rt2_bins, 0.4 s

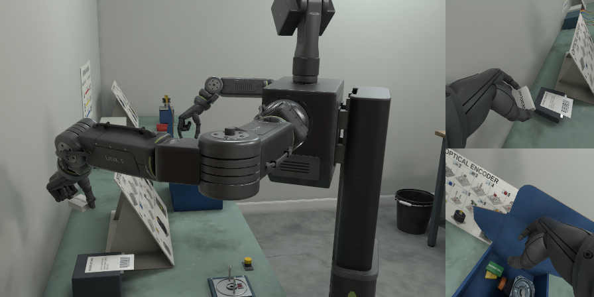R 496 -336 260, -13 24 -96, 88 47 0, 25, tips 13 13 104, 12 66 105, 5 37 62, -8 34 56, -18 33 50. L 454 376 285, -8 -37 -93, -98 21 0, 29, tips 13 -10 105, 12 -65 105, 5 -38 52, -9 -36 47, -18 -35 43. Base. Camera -102 1151 655, 29 -92 -26, -95 -31 2

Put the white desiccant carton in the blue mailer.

0 128 129 128 128 128 128 177 128 128 128 128 128 128 128 128 128 128 128 128 128 128 128 128 129 128 128 128 128 211 127 128 127 128 128 128 128 128 128 128 128 128 128 128 128 123 104 133
